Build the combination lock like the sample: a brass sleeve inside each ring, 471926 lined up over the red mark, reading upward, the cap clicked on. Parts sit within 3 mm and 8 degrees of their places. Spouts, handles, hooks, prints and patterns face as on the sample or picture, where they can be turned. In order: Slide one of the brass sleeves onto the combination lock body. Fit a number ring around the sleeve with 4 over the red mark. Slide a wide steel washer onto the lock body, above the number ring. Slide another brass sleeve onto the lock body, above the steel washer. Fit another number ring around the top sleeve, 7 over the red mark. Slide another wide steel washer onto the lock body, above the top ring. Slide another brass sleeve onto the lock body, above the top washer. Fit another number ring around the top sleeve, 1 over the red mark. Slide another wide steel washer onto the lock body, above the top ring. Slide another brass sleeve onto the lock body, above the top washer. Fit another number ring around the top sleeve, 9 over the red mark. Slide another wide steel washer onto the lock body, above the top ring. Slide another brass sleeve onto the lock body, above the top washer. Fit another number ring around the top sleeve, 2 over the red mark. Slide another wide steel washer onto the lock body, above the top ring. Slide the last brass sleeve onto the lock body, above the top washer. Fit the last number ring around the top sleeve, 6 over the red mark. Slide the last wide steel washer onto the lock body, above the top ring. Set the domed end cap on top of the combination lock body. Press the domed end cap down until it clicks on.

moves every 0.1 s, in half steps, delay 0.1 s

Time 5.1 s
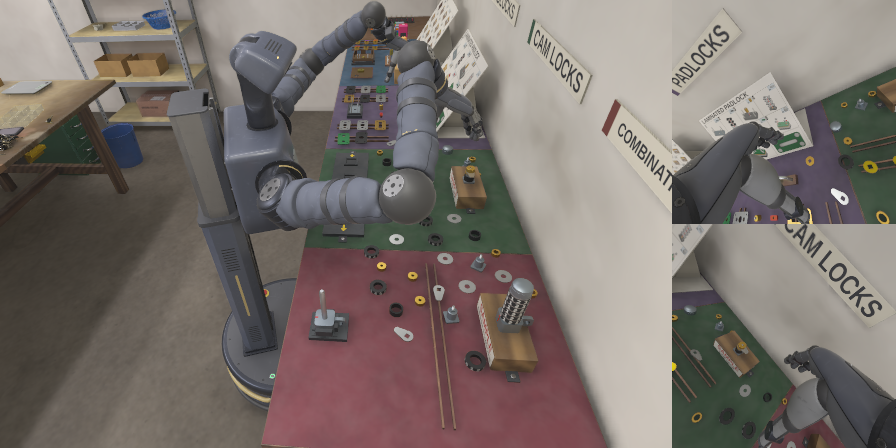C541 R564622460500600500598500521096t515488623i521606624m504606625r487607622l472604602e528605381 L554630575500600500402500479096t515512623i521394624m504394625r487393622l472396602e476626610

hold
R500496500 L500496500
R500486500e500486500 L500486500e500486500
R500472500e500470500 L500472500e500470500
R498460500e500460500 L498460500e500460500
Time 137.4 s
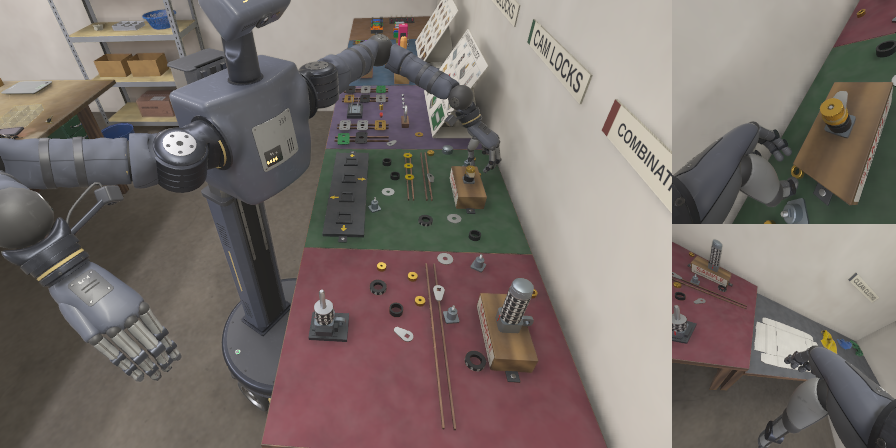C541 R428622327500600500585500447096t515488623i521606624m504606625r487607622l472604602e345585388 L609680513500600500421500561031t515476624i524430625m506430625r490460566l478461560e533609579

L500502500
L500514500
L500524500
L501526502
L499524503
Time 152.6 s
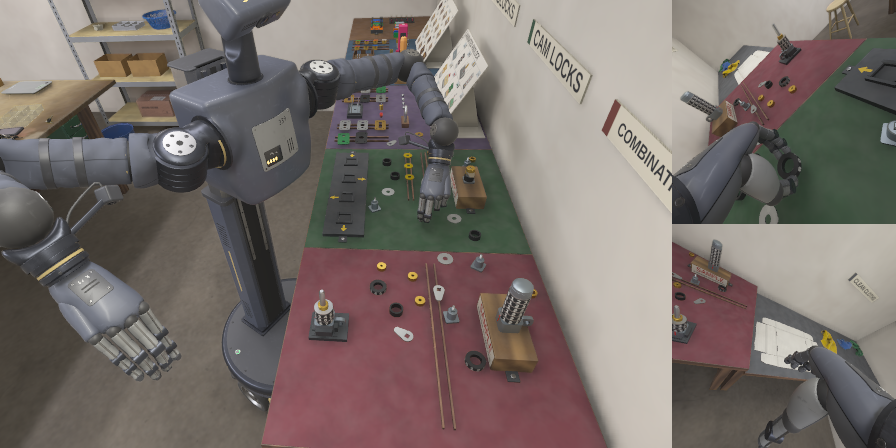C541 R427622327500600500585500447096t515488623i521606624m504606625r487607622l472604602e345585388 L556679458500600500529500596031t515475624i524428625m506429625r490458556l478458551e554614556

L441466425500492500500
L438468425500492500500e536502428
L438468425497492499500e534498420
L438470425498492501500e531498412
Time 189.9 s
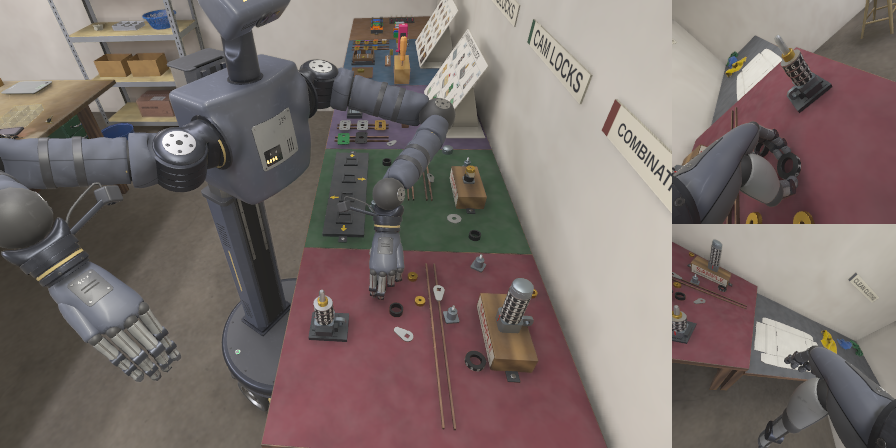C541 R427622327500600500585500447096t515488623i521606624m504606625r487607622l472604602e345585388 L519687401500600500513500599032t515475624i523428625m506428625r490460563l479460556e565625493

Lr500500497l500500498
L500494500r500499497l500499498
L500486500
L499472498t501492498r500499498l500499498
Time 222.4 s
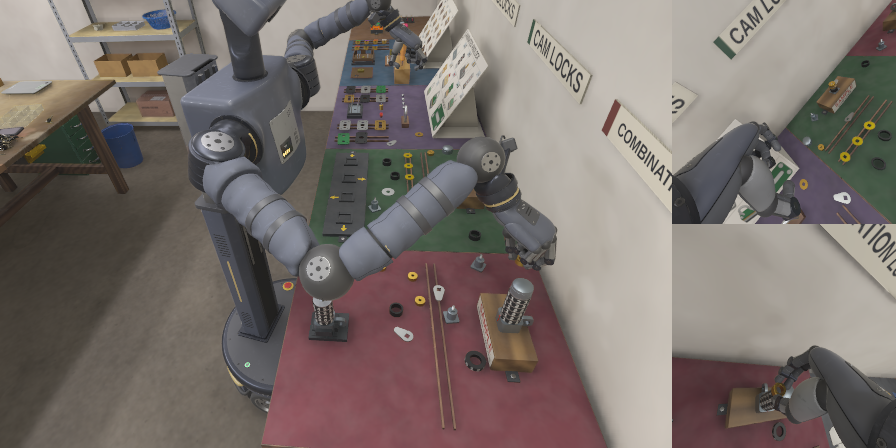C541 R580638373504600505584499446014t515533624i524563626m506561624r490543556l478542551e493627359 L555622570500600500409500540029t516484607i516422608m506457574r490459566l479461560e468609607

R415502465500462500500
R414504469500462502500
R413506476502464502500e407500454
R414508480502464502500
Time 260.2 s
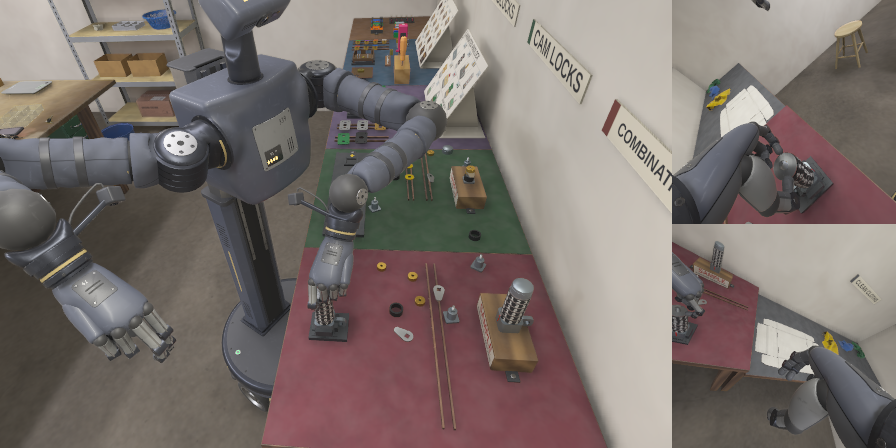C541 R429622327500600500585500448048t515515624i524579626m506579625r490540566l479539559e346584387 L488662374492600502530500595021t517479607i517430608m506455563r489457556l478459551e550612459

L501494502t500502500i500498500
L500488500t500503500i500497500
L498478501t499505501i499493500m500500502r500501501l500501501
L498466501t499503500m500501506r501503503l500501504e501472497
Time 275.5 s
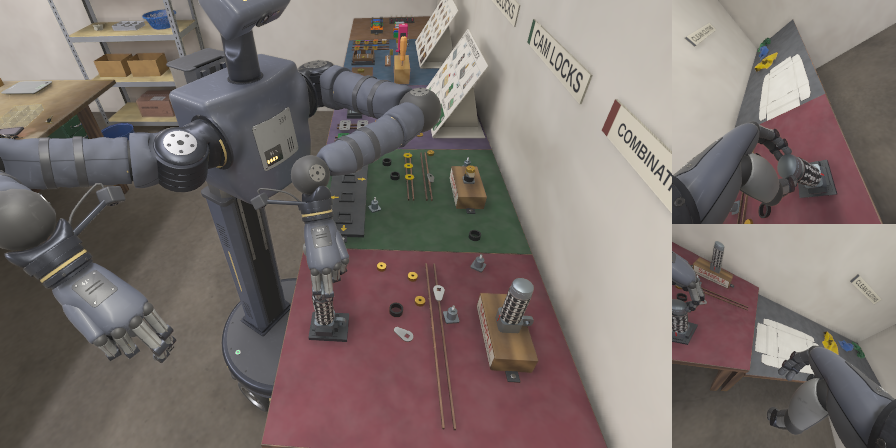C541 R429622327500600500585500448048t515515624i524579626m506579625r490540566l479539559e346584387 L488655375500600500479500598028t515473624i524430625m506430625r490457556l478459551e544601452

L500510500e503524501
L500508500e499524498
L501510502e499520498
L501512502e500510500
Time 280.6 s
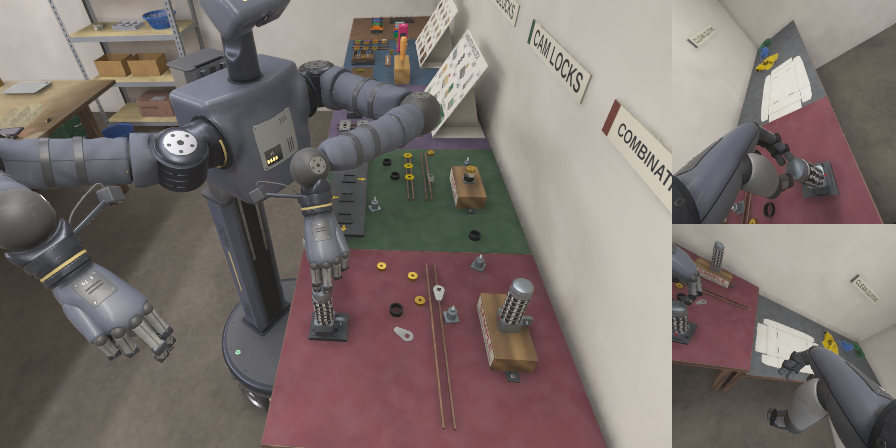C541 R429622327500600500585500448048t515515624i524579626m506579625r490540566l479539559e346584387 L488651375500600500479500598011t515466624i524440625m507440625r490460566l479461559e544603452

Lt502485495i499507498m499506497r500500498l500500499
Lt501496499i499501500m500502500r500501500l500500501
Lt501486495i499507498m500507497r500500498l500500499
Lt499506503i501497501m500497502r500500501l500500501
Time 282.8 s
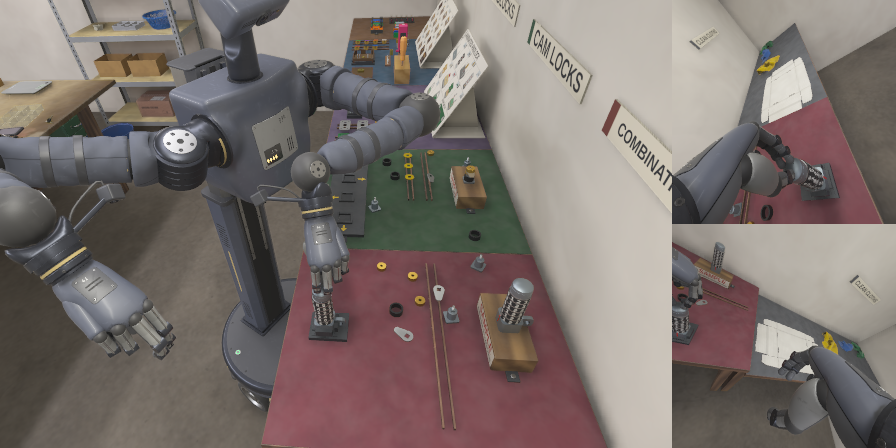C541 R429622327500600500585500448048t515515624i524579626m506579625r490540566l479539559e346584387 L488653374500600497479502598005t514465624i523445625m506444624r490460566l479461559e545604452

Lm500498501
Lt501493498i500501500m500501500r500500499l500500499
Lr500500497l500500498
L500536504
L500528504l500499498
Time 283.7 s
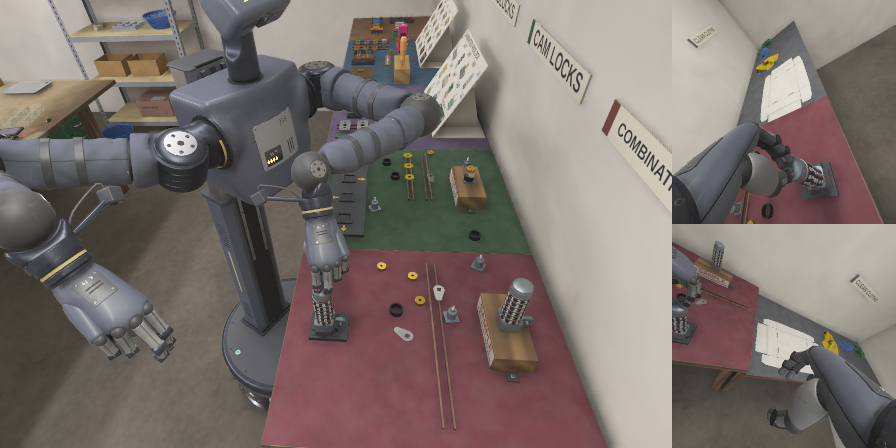C541 R429622327500600500585500448048t515515624i524579626m506579625r490540566l479539559e346585387 L488653375500600499479501598001t515460623i524444625m506445624r490459562l478460556e545604453

L499480503t500504502i500498501m500498501r500500502l500500502
L501474502
L500482500m500498501r500500502
Lr500500502l500500501
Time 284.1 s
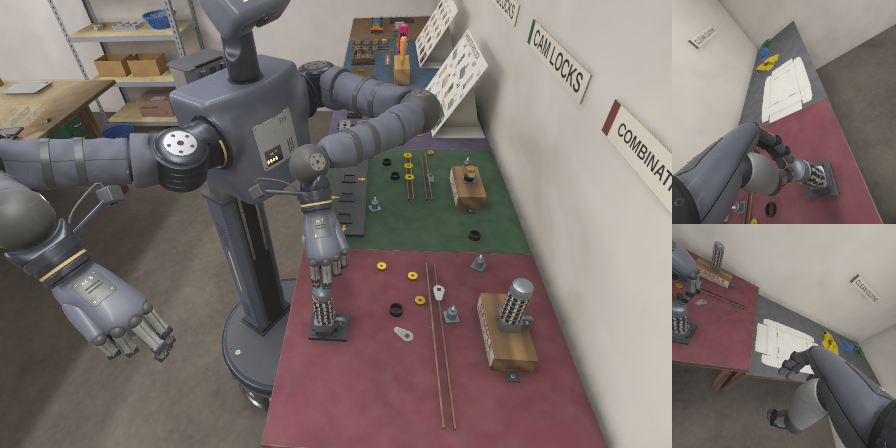C541 R429622327500600500585500448048t515515624i524579626m506579625r490540566l479539559e346585387 L488648375500600500479500598004t515462624i523443626m506443625r490459564l478460558e544602452

Lt500501500
Lt500502500i500499500m500499500
L500498500t500510500i500490500m500490500r500501501l501501501
Lt500518500i500482500m500482500
L501496502t500524500i500478500m500477500
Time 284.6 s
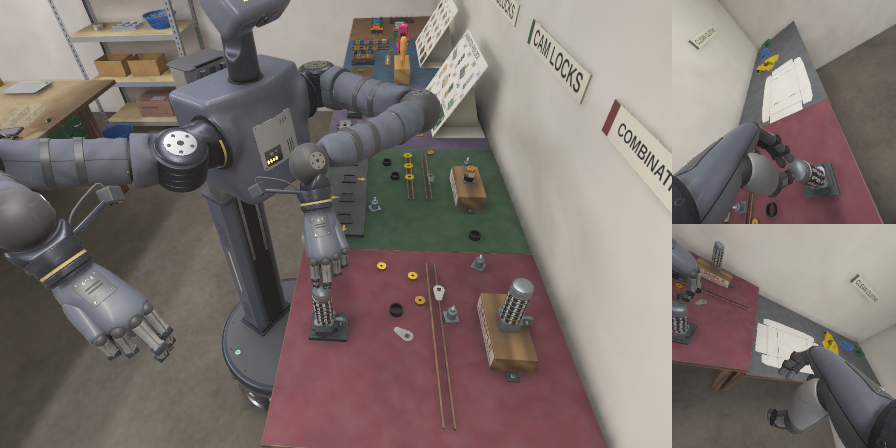C541 R429622327500600500585500448048t515515624i524579626m506579625r490540566l479539559e346585387 L488648375500600500479500598011t515466624i523440626m506440625r490459566l478460559e544602452

L501492502t500526500i500475500m500475500
L507482501
L516472500e508476511
L535468502e514456522
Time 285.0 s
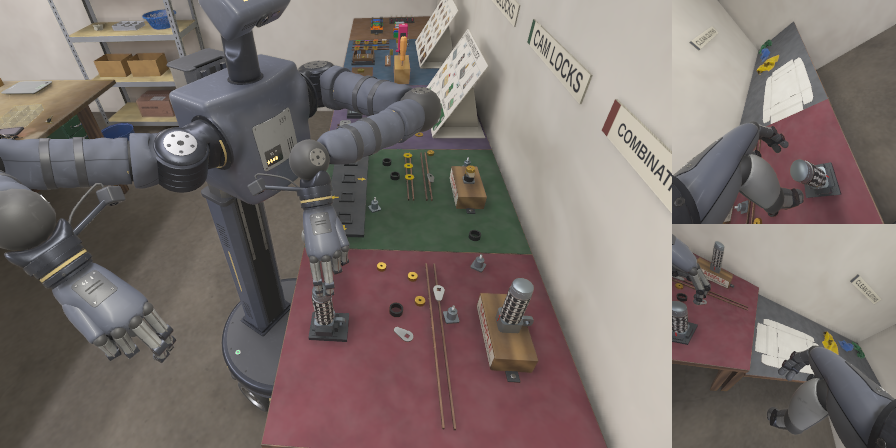C541 R429622327500600500585500448048t515515624i524579626m506579625r490540566l479539559e346585387 L488646375500600500479500598069t515495625i524411626m506411626r490460566l479461560e545600453

L556464502e522460532
L566464501e526476536
L569466502
L560472502
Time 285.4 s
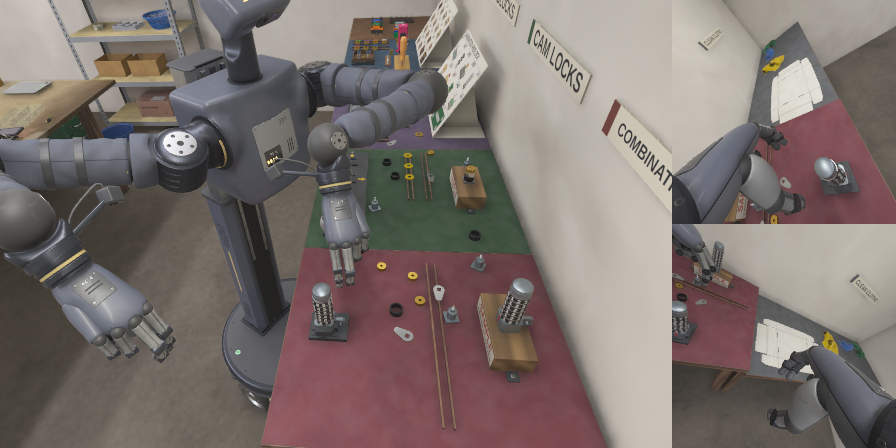C541 R429622327500600500585500448048t515515624i524579626m506579625r490540566l479539559e346585387 L499638375500600500479500598075t515498624i524409626m506409625r490460566l479461560e549593459

L544478501
L527486499
L515492499
L507498501
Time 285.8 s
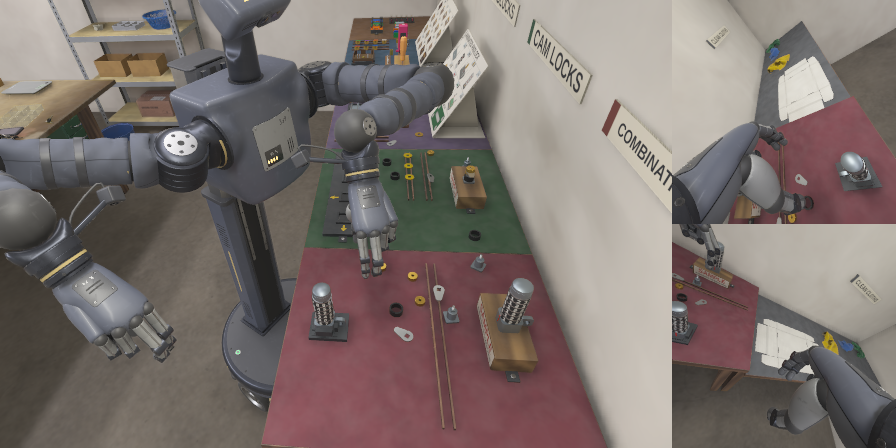C541 R429622327500600500585500448048t515515624i524579626m506579625r490540566l479539559e346585387 L509633375500600500479500598075t515498624i524409626m506409625r490460566l479461560e553592464

L503500501
hold
hold
hold
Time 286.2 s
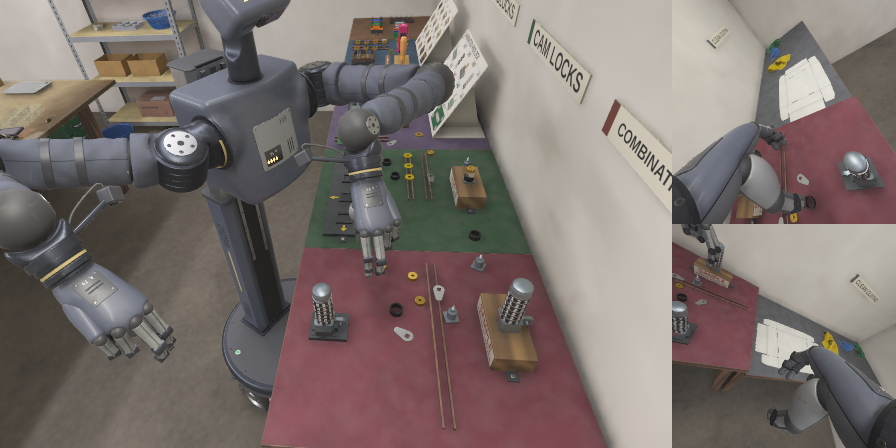C541 R429622327500600500585500448048t515515624i524579626m506579625r490540566l479539559e346585387 L510633375500600500479500598075t515498624i524409626m506409625r490460566l479461560e553592465

hold
hold
hold
hold
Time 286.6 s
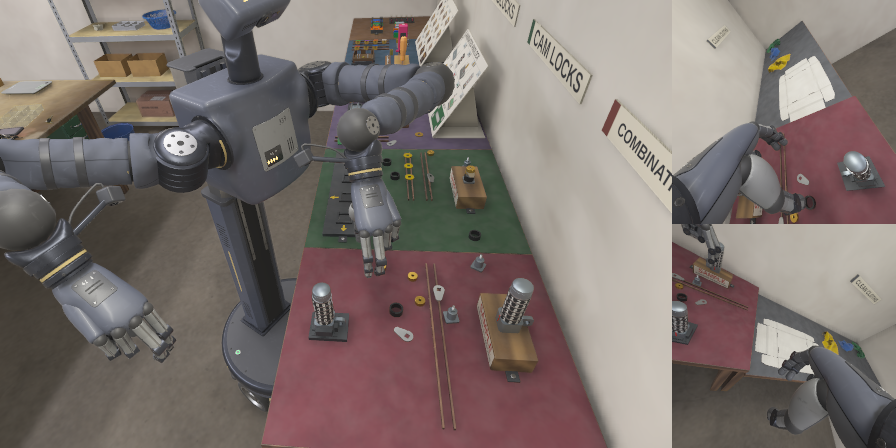C541 R429622327500600500585500448048t515515624i524579626m506579625r490540566l479539559e346585387 L510633375500600500479500598075t515498624i524409626m506409625r490460566l479461560e553592465

hold
hold
hold
hold
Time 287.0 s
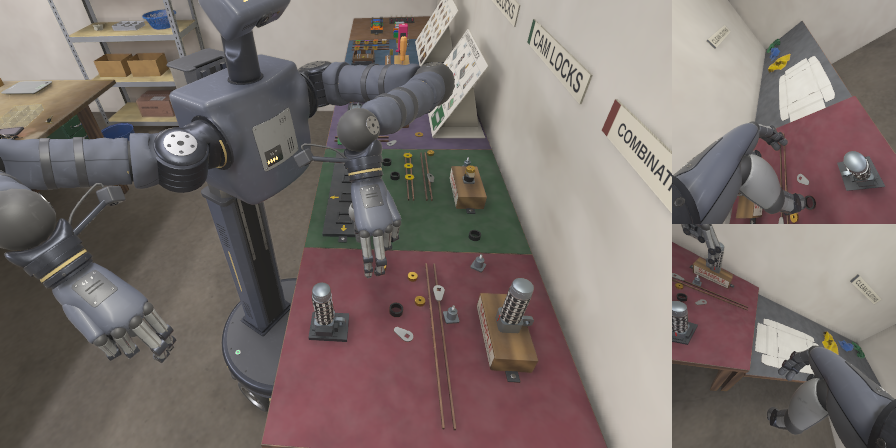C541 R429622327500600500585500448048t515515624i524579626m506579625r490540566l479539559e346585387 L510633375500600500479500598075t515498624i524409626m506409625r490460566l479461560e553592465

done
